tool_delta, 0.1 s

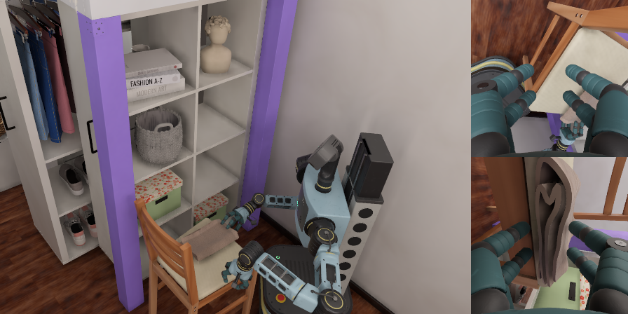R 87 1486 1364, -70 26 -67, -19 -97 -18, 43, tips 18 -30 131, 19 30 131, -19 30 131, -19 -30 131. L 114 1332 959, -18 96 19, -91 -24 34, 35, tips 18 26 131, 19 -25 131, -19 -25 131, -19 25 131. Camera 1955, 5 61 79, 100 -9 0

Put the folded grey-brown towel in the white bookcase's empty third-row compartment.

R500499502489500500500t500500500i500500500m500500500r500500500 L500500500500500500501t500500500i500500500m500500500r500500500
